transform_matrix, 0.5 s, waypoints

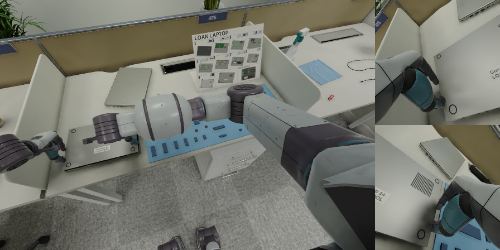R 573 117 798, -11 -13 -99, 99 -14 -9, 19, tips 21 30 154, 23 85 155, 9 54 93. L 575 431 804, -8 10 -99, -99 -13 6, 19, tips 21 -30 153, 22 -86 155, 9 -54 93. Base. Head -17 58. Camera 179 -20 1435, 51 -15 -85, -29 -96 0
right matrix: 0.122 0.987 -0.107 0.573 0.983 -0.135 -0.128 0.117 -0.141 -0.089 -0.986 0.798; gripper: 0.019; thumb: 0.021 0.030 0.154; index: 0.023 0.085 0.155; middle: 0.009 0.054 0.093
left matrix: 0.127 -0.989 -0.078 0.575 -0.986 -0.134 0.104 0.431 -0.113 0.064 -0.992 0.804; gripper: 0.019; thumb: 0.021 -0.030 0.153; index: 0.022 -0.086 0.155; middle: 0.009 -0.054 0.093
base: 0.000 0.000 0.000
head: -0.290 1.009

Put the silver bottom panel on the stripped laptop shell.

right matrix: 0.117 0.990 -0.082 0.576 0.981 -0.128 -0.146 0.117 -0.155 -0.063 -0.986 0.795; index: 0.023 0.084 0.155; middle: 0.008 0.054 0.093
left matrix: 0.119 -0.991 -0.059 0.578 -0.990 -0.123 0.073 0.426 -0.079 0.050 -0.996 0.793; gripper: 0.018; thumb: 0.022 -0.030 0.153; index: 0.023 -0.084 0.155
